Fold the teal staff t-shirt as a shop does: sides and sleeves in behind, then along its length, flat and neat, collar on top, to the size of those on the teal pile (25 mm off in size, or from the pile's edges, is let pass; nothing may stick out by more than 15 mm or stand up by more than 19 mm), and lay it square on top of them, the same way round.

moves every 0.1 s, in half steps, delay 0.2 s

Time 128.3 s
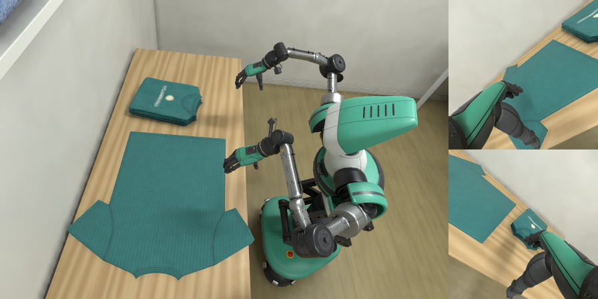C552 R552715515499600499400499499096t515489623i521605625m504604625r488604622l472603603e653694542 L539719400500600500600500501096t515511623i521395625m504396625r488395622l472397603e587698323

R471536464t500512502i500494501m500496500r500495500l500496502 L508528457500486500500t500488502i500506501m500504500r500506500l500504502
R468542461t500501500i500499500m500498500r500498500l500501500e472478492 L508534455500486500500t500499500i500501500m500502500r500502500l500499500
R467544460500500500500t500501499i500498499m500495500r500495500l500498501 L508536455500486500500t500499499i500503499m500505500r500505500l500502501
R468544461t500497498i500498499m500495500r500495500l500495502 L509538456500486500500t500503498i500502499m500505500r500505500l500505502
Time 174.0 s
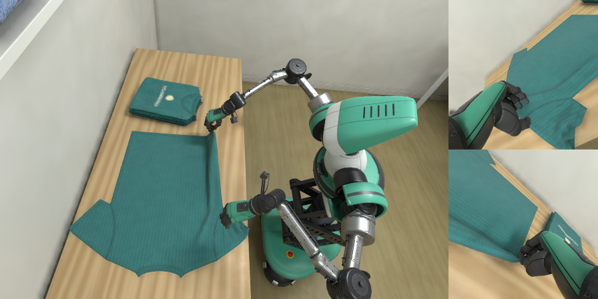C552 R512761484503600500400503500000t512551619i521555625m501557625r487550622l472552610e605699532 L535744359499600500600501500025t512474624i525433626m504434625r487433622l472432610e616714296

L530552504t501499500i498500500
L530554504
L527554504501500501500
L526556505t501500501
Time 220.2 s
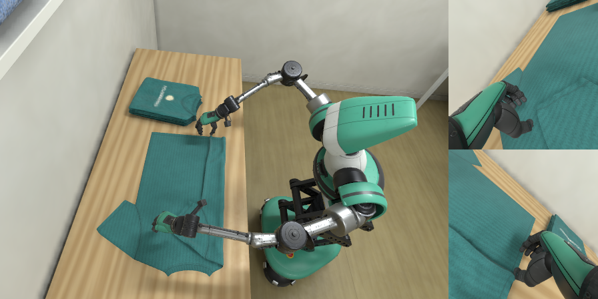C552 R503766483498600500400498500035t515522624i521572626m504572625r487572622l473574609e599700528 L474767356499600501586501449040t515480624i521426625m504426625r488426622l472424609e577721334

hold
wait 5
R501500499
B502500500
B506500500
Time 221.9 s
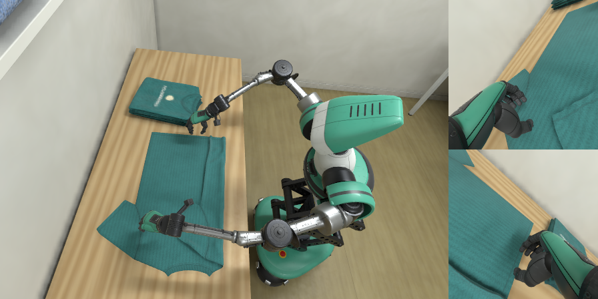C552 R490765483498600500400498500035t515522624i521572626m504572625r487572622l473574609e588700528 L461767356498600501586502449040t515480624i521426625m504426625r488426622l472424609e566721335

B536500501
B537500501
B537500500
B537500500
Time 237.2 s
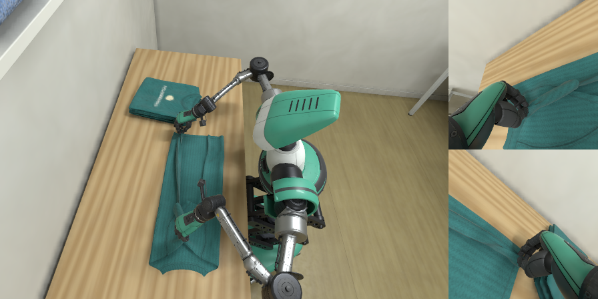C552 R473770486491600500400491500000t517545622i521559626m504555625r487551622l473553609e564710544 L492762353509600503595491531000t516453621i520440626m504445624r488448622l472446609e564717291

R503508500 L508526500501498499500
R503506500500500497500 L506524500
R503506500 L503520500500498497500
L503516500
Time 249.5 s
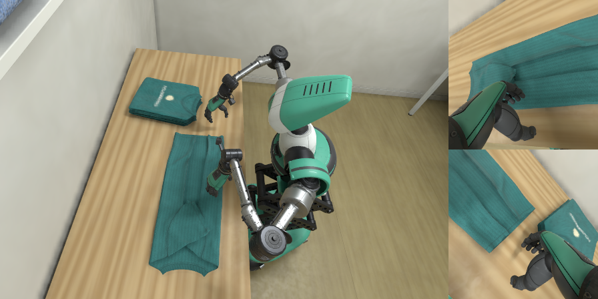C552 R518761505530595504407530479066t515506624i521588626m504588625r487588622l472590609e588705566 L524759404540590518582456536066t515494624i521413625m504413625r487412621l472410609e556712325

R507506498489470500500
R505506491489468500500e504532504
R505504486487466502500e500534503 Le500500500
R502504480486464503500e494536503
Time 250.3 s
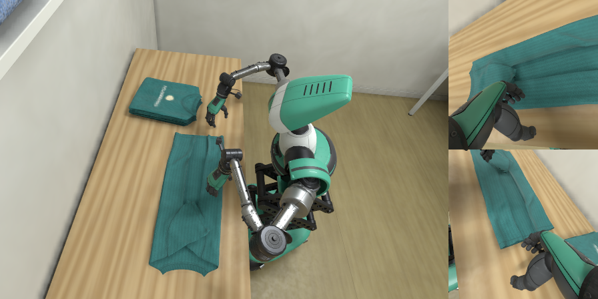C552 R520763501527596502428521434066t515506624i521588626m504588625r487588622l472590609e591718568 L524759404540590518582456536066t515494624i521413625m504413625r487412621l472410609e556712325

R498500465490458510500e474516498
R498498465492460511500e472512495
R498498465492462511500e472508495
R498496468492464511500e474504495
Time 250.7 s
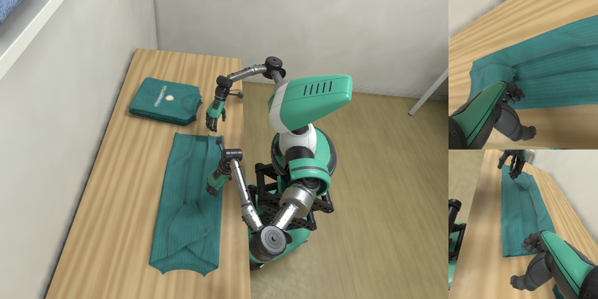C552 R519763494519598501450511414066t515506624i521588626m504588625r487588622l472590609e586722567 L524759404540590518582456536066t515494624i521413625m504413625r487412621l472410609e556712325

R498496470493466513500e477500495
R498496473495468511500e477496495
R500498477496470510500e477494495
R500498480497474509500e476494493
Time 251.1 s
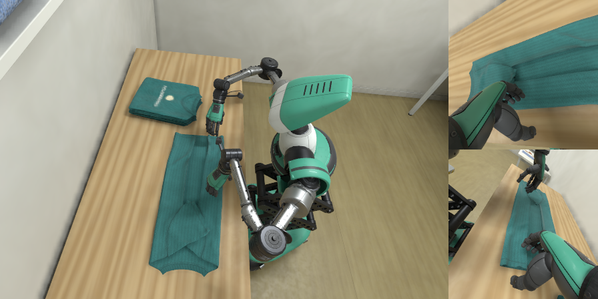C552 R519762487510600500473503404066t515506624i521588626m504588625r487588622l472590609e581723566 L524759404540590518582456536066t515494624i521413625m504413625r487412621l472410609e556712325

R500498483497478509500e483492495
R500498486499480507500e483494495
R500496489500484506500e489492497
R500500492499488504500e491494497
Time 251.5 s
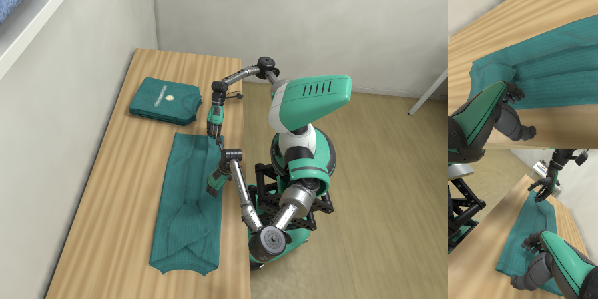C552 R518762483503600500491500400066t515506624i521588626m504588625r487588622l472590609e576722565 L524759404540590518582456536066t515494624i521413625m504413625r487412621l472410609e556712325

R500498494499492504500
R500500497
R499500499501498501500
hold
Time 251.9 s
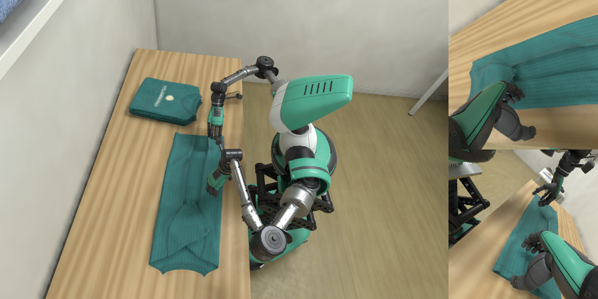C552 R518762481500600500500500400066t515506624i521588626m504588625r487588622l472590609e574720564 L524759404540590518582456536066t515494624i521413625m504413625r487412621l472410609e556711325

R500498500
hold
hold
hold
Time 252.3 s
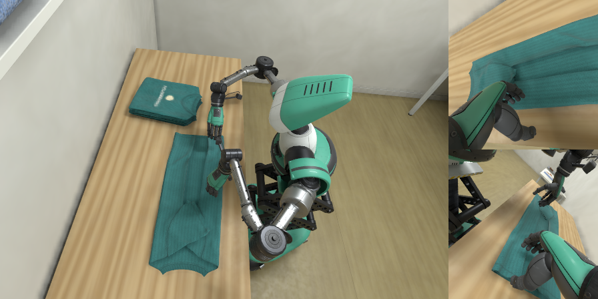C552 R518762481500600500500500400066t515506624i521588626m504588625r487588622l472590609e574721564 L524759404540590518582456536066t515494624i521413625m504413625r487412621l472410609e556712325

Ri500499500 L499498501500502500500
Rt500501500m500499500r500499500l500499500 L496498504499504501500t500499500r500501500l500501500
Rt500505500 L493498507500508503500i500501500m500501500
Rt500502500i500499500m500498500r500498500l500499500 L490498510500512503500t500498500i500502500m500502500r500502500l500501500
R500500500t500504500l500499500 L486498514499516504500t500493500i500503500l500501500
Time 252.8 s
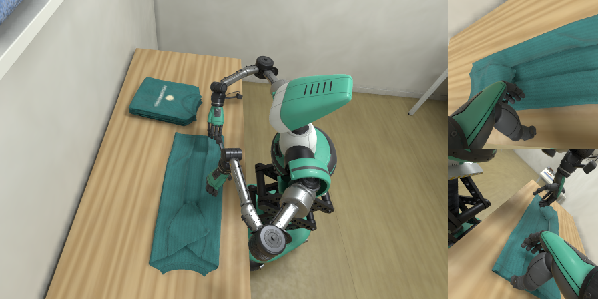C552 R518762481500600500500500400065t515507624i521587626m504587625r487587622l472589609e574720564 L524759405540590517583457535066t515493624i521413625m504413625r487413621l472411609e556711325

R500502500t500510500i500495500m500497500r500497500l500497500 L482498519497520506500t500498500i500502500m500502500r500502500l500502500
Rt500501500i500497500 L476498525499524507500t500495500i500502500m500502500r500502500l500502500
Rt500506500i500497500m500497500r500496500l500497500 L472496529499528507500t501488499i500507499m500505499r500504500l500504500
R501500501t500497500r500498500 L471496530497530509500t500499500i501500500m499500500l500503500
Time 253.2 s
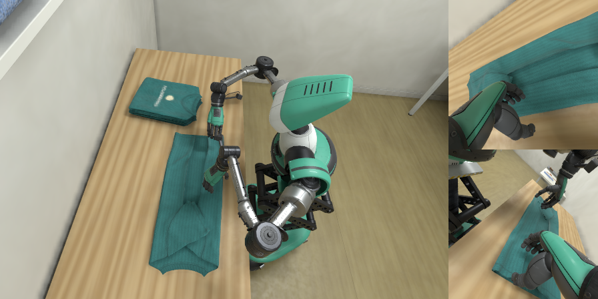C552 R518762481500600500500500400055t515514624i521584626m504585625r487585622l472586609e574721564 L520759408539592511588460524059t515489624i521416625m504415625r488415621l472413609e553711327

Rt500504500i500498500r500497500l500497500 L470496535499532510500t500492500i500505500m500503500r500504500l500503500
R501502501499500499500t501513498i500493499m500497499 L470498537500534511500t499504500i500501500m500503500
Rt500501500i500496500m500496500r500497500l500497500 L470498537502534510500t500501500i500503500m500503500r500502500l500502500
Rt500504500i500497500m500497500 L470498537502534510500t500501500m500500501r500502500l500502500
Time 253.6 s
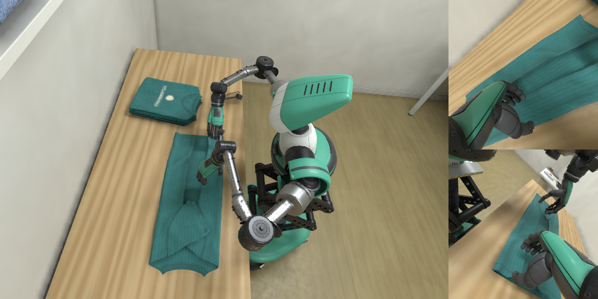C552 R518762482500600500500500400051t515516624i521582626m504582625r487581622l472583609e574721564 L514758414535594501594465504048t515482624i521420625m504418625r488419621l472417609e547711332

R500500500t499494501r500497500l500498500 L468496539502534510500t500499500i500502500m500502500r500502500l500502500
R500502500i500499500m500498500 L470498540502534510500t500497500m500501500r500502500l500502500e481496523
Rt500497500i500499500m500497500l500498500 L471498542503532508500t500489499i500506500m500504499r500502500
Rm500498500l500499500 L471498542503532508500t500499500i500501500m500501500
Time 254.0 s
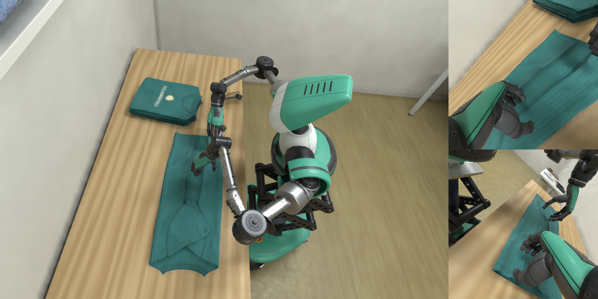C552 R518762482500600500500500400044t515519624i521578625m504579625r488578622l472580609e574721564 L507758422528596494594472480047t515483624i521422625m504420625r488421622l472420609e543711337

R501500499 L471498542503534508500t500502500m500502500
R501502499 L471500542503534508500
L473500543504534507500
L471500544506534508500
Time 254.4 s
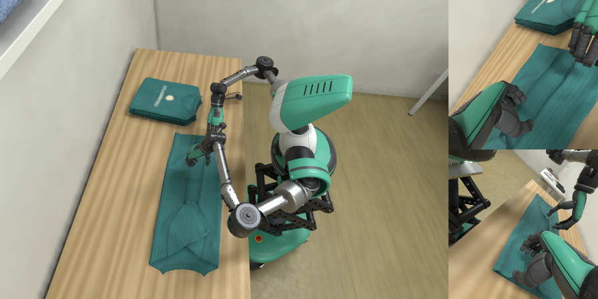C552 R518763482500600500500500400045t515517624i521577625m504577625r488578622l472579609e574721564 L500758431520597490588477458043t515481624i521424625m504423625r488423622l472421609e538711343

R500500500 L473500546507534507500
R500502500 L471502547506534506500
L473504549506534506500e482506533
L471506550506534506500
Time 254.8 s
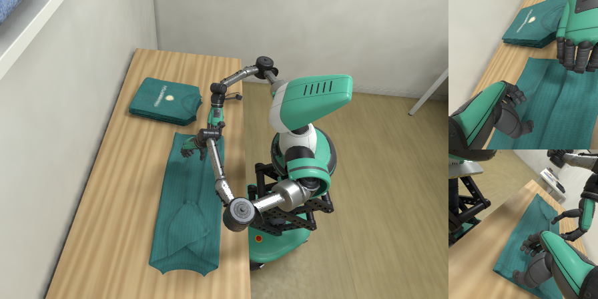C552 R518763482500600500500500400045t515517624i521577625m504577625r488578622l472579609e574721564 L494758440513598489575483437044t515482624i521424625m504423625r488423622l472421609e535714348

R501500501 L471506550506534506500
L473508552507534504500
R500502500 L473508554509534505500
L474510556509534505500
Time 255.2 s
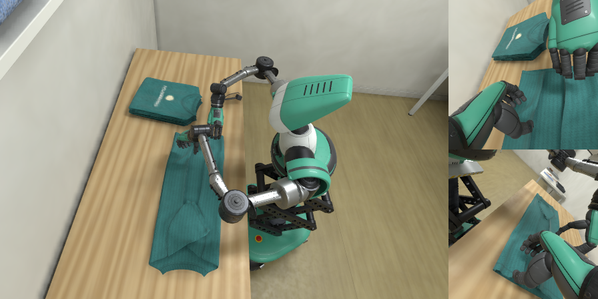C552 R518764482500600500500500400045t515517624i521577625m504577625r488578622l472579609e574721564 L488759450507599490558487419044t515482624i521424625m504423625r488423622l472421609e530716356

R500502500 L473510557507534504500
L473512557506534503500
L472512559506534503500
R503500500 L474512556507532504500
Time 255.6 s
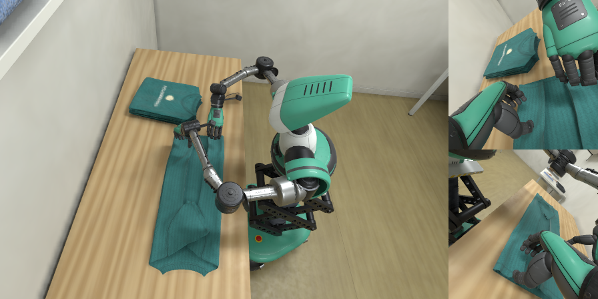C552 R518764482500600500500500400045t515517624i521577625m504577625r488578622l472579609e574721564 L482762462503600494536493407044t515482624i521424625m504423625r488423622l472421609e527720367

R501502499 L476510554507530504500
L480510547506528503500
R500500500 L482510541504524501500e500500564
L485508533503518500500e501494554
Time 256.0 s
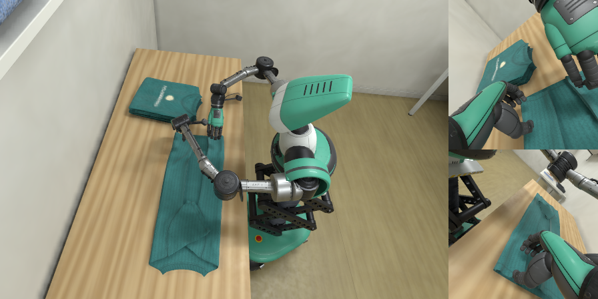C552 R518764481500600500500500400045t515517624i521577625m504577625r488578622l472579609e574721564 L476764474501600497514497401044t515482624i521424625m504423625r488423622l472421609e525724381

L489504526503514500500e502492544
R500500500 L493502519503510500500e506494528
L496500510e503492517
L499500504501502501500
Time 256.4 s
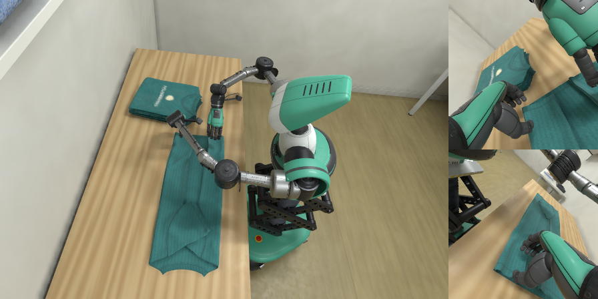C552 R518764482501600500500500400045t515517624i521577625m504577625r488578622l472579609e574722564 L473766480501600499501499400044t515482624i521424625m504423625r488423622l472421609e525723393

hold
hold
hold
R501504499 L501502499
R500508497 L501508499
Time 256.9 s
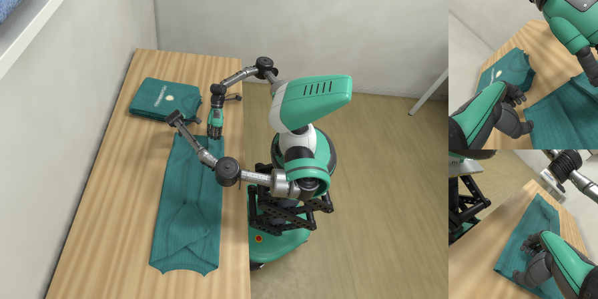C552 R518765482500600500500500400045t515517624i521577625m504577625r488578622l472579609e574721564 L473766481500600500500500400044t515482624i521424625m504423625r488423622l472421609e526722396

R500516494 L503516497e498500493
R497522494 L503522494
R497526494 L503524494
R497526494 L504526496
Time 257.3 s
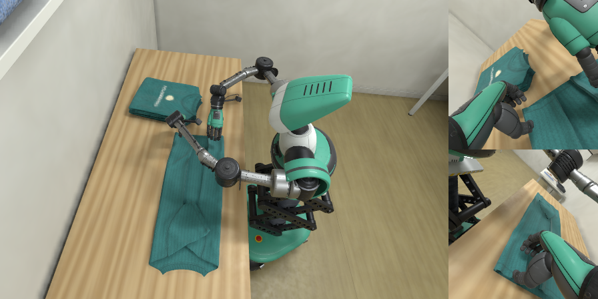C552 R518766481501600500500500400045t515517624i521577625m504577625r488578622l472579609e574722564 L473768481500600500500500400044t515482624i521424625m504423625r488423622l472421609e526723395

R500524494 L503526497
R498522496 L500524497
R500520497 L499520499
R500520500 L501520499
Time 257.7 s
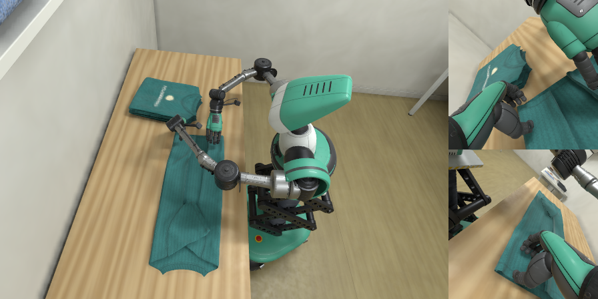C552 R517771480501600500500500400045t515517624i521577625m504577625r488578622l472579609e573723564 L474772480500600500500500400044t515482624i521424625m504423625r488423622l472421609e525725393

R500518500 L501520499
R500518500 L500518500
R500516500 L500516500
R500514500 L500514500
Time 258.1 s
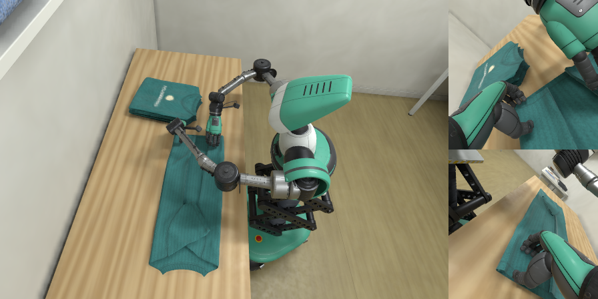C552 R517776480501600500500500400045t515517624i521577625m504577625r488578622l472579609e572725564 L474778480500600500500500400044t515482624i521424625m504423625r488423622l472421609e526728393

Re501496501 L500512500
R500510500 L500510500t500501500
R500510500
hold
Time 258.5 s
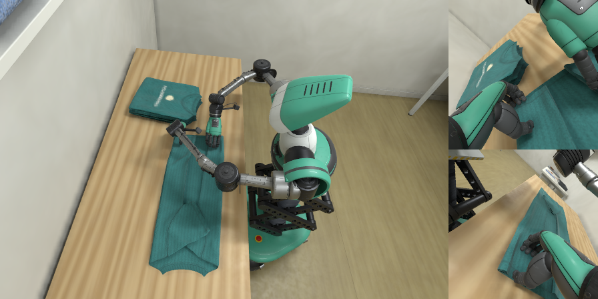C552 R517778480500600500500500400045t515516624i521577625m504576625r488577622l472579609e572725563 L474780480500600501500501400044t515482624i521423625m504423625r488423622l472421609e526729394

Rt500502501
Rm499500501 Lt500500501m500500501
Rt500503500i500498500m500498501r500497500l500498500 Lt500498501i500502501m500502501r500502500l500503500
R500510500t500506499i500497500m500499500r500493500l500494500 L500508497t501490499i500505500m500502500r500506500l500506500
R500510497t501518497i500491499m500496499l500493500 L498510496t502479495i500511498m500506498r500506500l500506500
R500510497t502528493i500486497m500493498 L498510496t503470491i500516496m500509498r500506500l500505500
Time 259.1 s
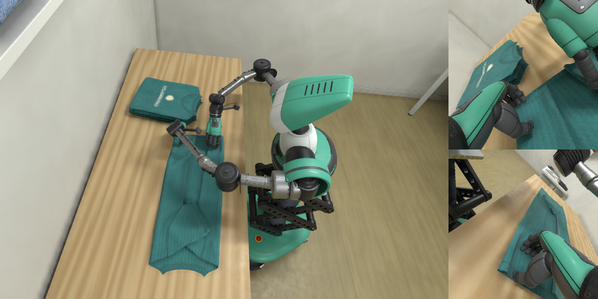C552 R517778479500600500500500400044t515516625i521576625m504576625r488577622l472579609e572724563 L474780480500600501500501400044t515483625i521424625m504424625r488423622l472421609e526729394

R500510497t503527492i500485496m500492498r500497500l500497500 L500508494i500514497m500508499r500504500l500504500
R500508497t502519494i500487497m500493499r500495500l500496500 L500506494t501486495i500510498m500506499r500505500l500505500
R500506497i500490498m500494500r500494500l500494500 L498506493t500493499i499507499m500505500r500505500l500506500
R500504497m500495500r500495500 L498506493t500495499m500505500r500505500l500505500
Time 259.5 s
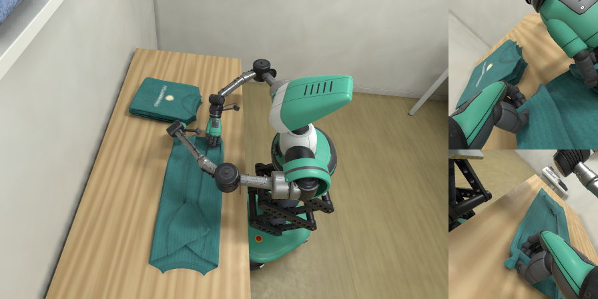C552 R517779479500600500500500400011t516540619i521564623m504568623r488570622l472572609e572725563 L474780480500600501500501400007t517457618i521437623m504433623r488431621l472428609e526729393

R500504497t501508498i499490498m500495500r500496500l500495500 Lt500494499i500508499m500505500r500504500l500504500
R500506497m500495499r500496500l500496500 L498506493t500495499r500504500l500504500
R500506497t502510497i499491498r500496500l500496500 Lt501493498i500509498m500504499r500503500
R500506497t502511495i500490497m500495499r500496500l501497500 L498508493t501492497i499510497m500505499r500504500l501503500
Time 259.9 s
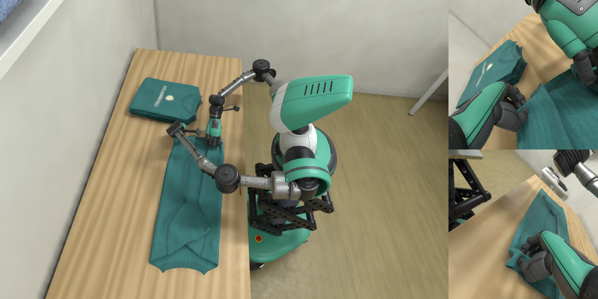C552 R517779478500600499500499400004t516543619i521561623m504563623r488564622l472566609e571725563 L474780479500600501500501400004t516456619i520438624m504436624r488437622l472435609e526729392

R498506496t502512495i500489497l501497500 L498508493t501490496i499511497m500506499l501503500
R500506494t502514494i500488496m500495499r500497500 L498508493t501488495i499512496m501506498
Rt502515494m501495499 L498508493t501487495i500512496m501506498r500502500
R500506497i499488496m501494499l500499500 L498508493t501487494i500513495r500502500l500502500
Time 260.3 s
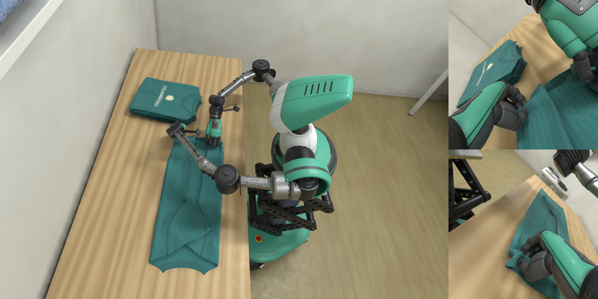C552 R517779477500600499500499400003t515542620i521560624m504561623r487560622l473561609e570725563 L474780478500600501500501400002t517456620i521439624m504439624r488441622l473439609e526729391

R500506494t502516494r500498499l500499500 L498508493t501487494m500506498
Rt502516493i499487496m500494498l500498500 L498508493t501486494i499514495r500502500
Rt502517493i500486495m500494498r500497500 L498508493
R500508497r500498500l500498500 L498508493m500506498
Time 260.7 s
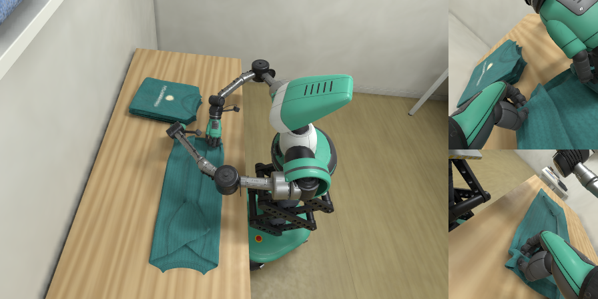C552 R517778476500600499500499400003t516542621i520559625m505560624r487558622l473559609e570725563 L474780477500600501500501400000t517455620i521439625m504440624r488442622l473441609e526729390

Rm500493498 L498508493i500515495l500501500
R500508497t502518492 Lm500507498r500502500
Ri499486495r500498500 Lt501486494
Lt501485493l500501500
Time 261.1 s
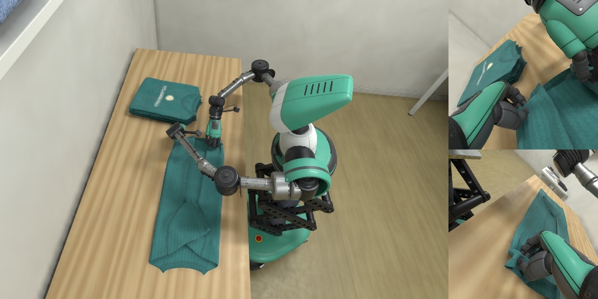C552 R517778476500600499500499400002t516542621i521559625m504559625r487556622l473557609e570725562 L474780477500600501500501400000t517454620i520439625m504440624r488443622l473442609e526729390

Li500516495m501507497r500502499
Rt502519492i499485495l500499500 Ll500501500
Lt501484493
Rm500493497r500498499 Li499516494m500508497l500501500
Rt503520491i500485494m501492497l500499500 Lr500502500
Lt501483492
Li498517494m501508497l500501500
Rt502521491m500492497r500498500
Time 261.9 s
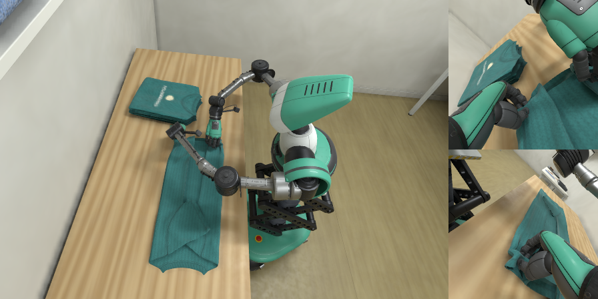C552 R517778476500600499500499400002t516541622i521558625m504559625r487555622l473556609e569725562 L474780476500600501500501400000t517455621i522440626m503441625r487445622l473444609e526729389

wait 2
R501506499i499484494l500499500 L497508497t501482492r500502500
R500502497r501498499 L498504496
R500496494 L498496493
R500488492 L498488490i499518493m501509496l500501500
R501476487t502522490m500491496 L498476487t501482491
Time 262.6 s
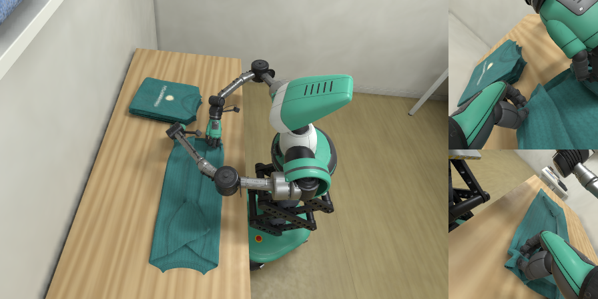C552 R517778475500600500500500400002t516542622i522558626m504559625r487554622l472555609e569725562 L474780476500600501500501400000t517455621i521440626m504441625r487446622l473445609e526729389

R501466484i498483493r500498500l500499500 L500466486
R501460482 L502460483e497476480
R500458480 L502456480
R500456477e480484492 L500454477
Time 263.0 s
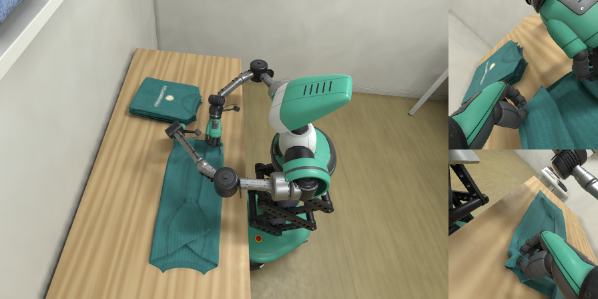C552 R517774473500600500500500400002t516542622i522559626m504558625r488553622l472554609e568725562 L473775474500600500500500400000t517455621i519440626m505442626r487447622l472446609e525727387

R498458476 L499456475
R499458475 L501458473
R498456473 L499456475
R499456472 L499456472
